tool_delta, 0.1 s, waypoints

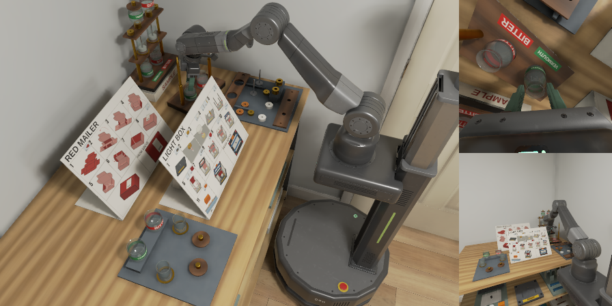R -171 1066 1298, -17 99 -4, 21 0 -98, 44. Base. Camera 1165, 0 76 65, 100 0 0

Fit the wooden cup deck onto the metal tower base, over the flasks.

R498500486500499499500 B500500500
